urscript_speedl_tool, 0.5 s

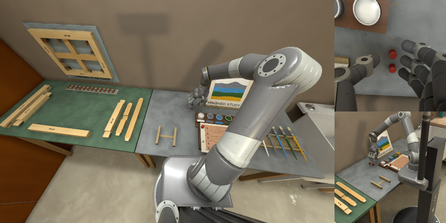R 227 687 570, -7 100 0, -100 -7 1, 37, tips 0 -31 175, 30 28 178, 0 29 178, -30 28 178. Base. Camera 777, 0 81 58, 100 0 0

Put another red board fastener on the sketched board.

speedl(in_tool([-0.032, 0.020, 0.054, -0.01, 0.02, -0.25]), a=5)
rq_move(193)
set_thumb([0.000, 0.000, 0.000])
set_index([0.000, 0.000, 0.000])
set_middle([0.000, 0.000, 0.000])
set_ring([0.000, 0.000, 0.000])
set_base([0.000, 0.000, 0.000])
